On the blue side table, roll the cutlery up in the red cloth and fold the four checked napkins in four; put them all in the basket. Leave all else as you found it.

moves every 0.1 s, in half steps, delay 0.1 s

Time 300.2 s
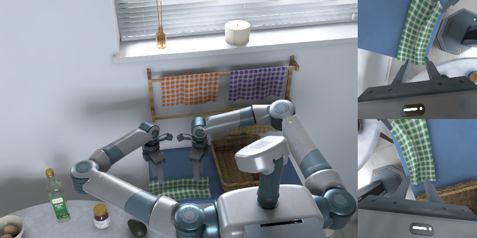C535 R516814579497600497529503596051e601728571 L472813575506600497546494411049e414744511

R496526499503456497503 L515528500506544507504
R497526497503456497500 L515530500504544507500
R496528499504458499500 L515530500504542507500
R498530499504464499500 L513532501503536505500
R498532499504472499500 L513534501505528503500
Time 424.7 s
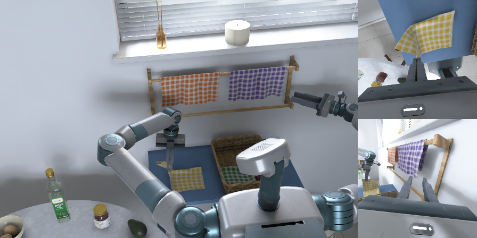C535 R631753645414496550550500586035e712771530 L484808586488597480599512499002e436732536

L542508501496500547500e611480572
L544510503496500545500e616492570
L546512502496500545500e628490567
L546516502497502542500e632488560
L546522502496502540500e632498553
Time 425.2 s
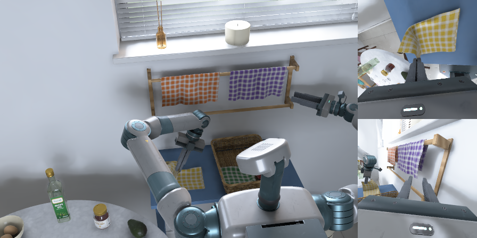C535 R632753645414496550550500586035e712771530 L494810586457587477590544498002e459728550

L548530502497500536500
L548536502496500532500
L540534502499500525500
L530526502499500519500
L516514500501500510500
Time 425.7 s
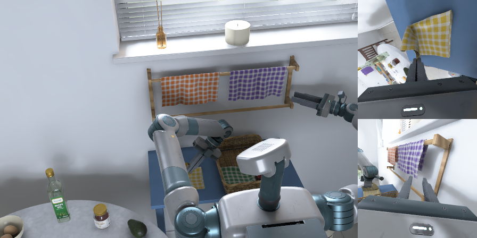C535 R632753645414496550550500586035e712771530 L504817587435572474575566496002e484731560

hold
hold
hold
hold
hold
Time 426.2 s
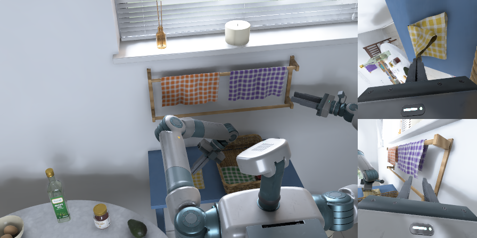C535 R631753645414496550550500586035e712771530 L506818587432569475572570496002e489734561

L498500499
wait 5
L504504499
L509510502499500498500
L518520504499500496500
L524526504500500494500
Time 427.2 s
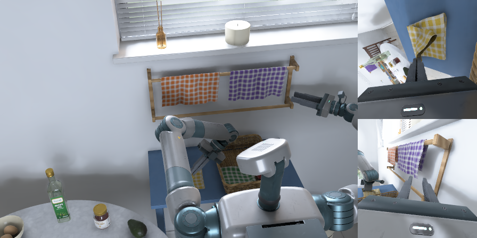C535 R632753645414496550550500586035e712771530 L507819588432569474572569496002e489734562

L526530503500500492500
L525532501499500490500
L523534502501500489500
L523534502501500487500
L521536501503500487500e503522503
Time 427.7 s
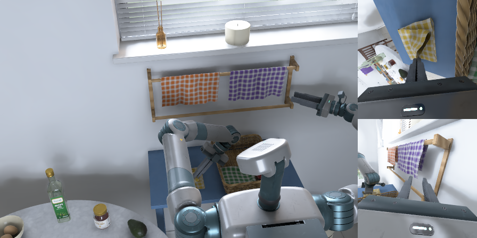C535 R632753645414496550550500586035e712771530 L513827589437573474576565496002e492740563

L518536499503500487500e503520503
L515530500503500489500
L510522499502500491500
L506512498
hold
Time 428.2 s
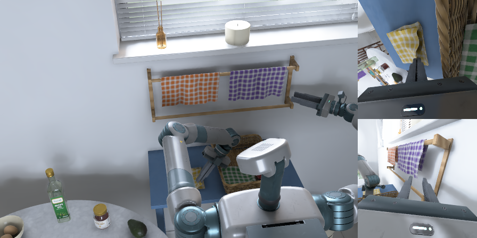C535 R632753645414496550550500586035e712771530 L516833589442578475581559496002e491742563

hold
hold
L503498497500500494510
L508496498501502487515
L512494499501502479500
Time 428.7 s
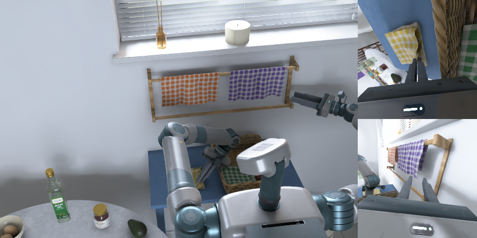C535 R632753645414496550550500586035e712771530 L517834589444579475582557496017e490743563

L516494500501500475500
L521494501503500472500
L525490501504500470505
L523480502503500472500
L519466501503500474504
